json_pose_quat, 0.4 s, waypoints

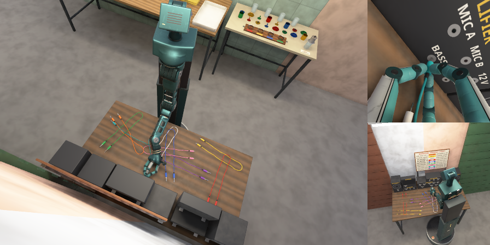R 524 -62 38, 92 -30 -26, -15 -87 48, 8, tips 0 -13 151, 9 5 151, -12 7 152. Base. Camera 804 85 1374, -48 3 -88, -14 98 11
{"arm": {"position": [0.524, -0.062, 0.038], "rotation": [0.247, 0.791, 0.079, 0.554], "gripper": 0.008, "thumb": [0.000, -0.013, 0.151], "index": [0.009, 0.005, 0.151], "middle": [-0.012, 0.007, 0.152]}, "base": [0.000, 0.000, 0.000]}

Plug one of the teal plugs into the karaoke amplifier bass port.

{"arm": {"position": [0.535, -0.066, 0.039], "rotation": [0.248, 0.791, 0.079, 0.554], "gripper": 0.012, "thumb": [-0.001, 0.008, 0.138], "index": [-0.016, -0.008, 0.132], "middle": [0.013, -0.011, 0.132]}}
